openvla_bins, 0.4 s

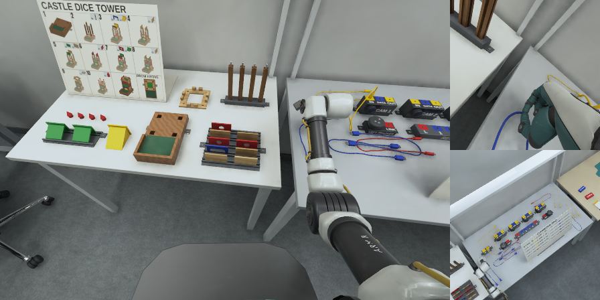R 332 -103 795, 2 57 82, 16 -81 56, 0, tips 17 39 107, 19 52 108, 7 45 63, -10 43 56, -22 42 51. Base. Head -1 51. Camera 1395, 0 -57 -82

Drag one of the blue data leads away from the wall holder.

128 116 73 132 89 108 0 128 129 127 128 127 127 128 128 128 128 128 128 128 128 128 128 128 128 128 128
